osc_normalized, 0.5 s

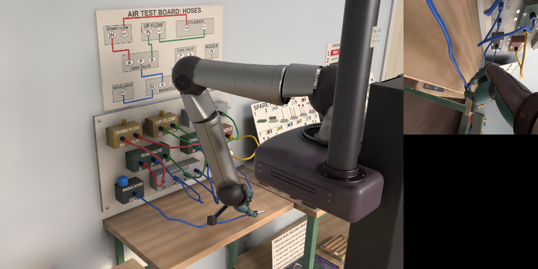R 381 -112 888, -23 -66 -71, 95 -33 0, 3, tips 16 35 124, 16 59 126, 7 45 63, -10 43 56, -22 42 51. Base. Camera -405 790 1604, 71 -61 -35, -66 -75 0

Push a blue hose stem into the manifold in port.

[0.043, 0.223, 0.074, 0.033, -0.007, 0.332, 0.99, -0.006, -0.020, 0.006, -0.007, 0.024, 0.006, 0.000, 0.000, 0.000, 0.000, 0.000, 0.000, 0.000, 0.000, 0.000, 0.000, 0.000, 0.000]
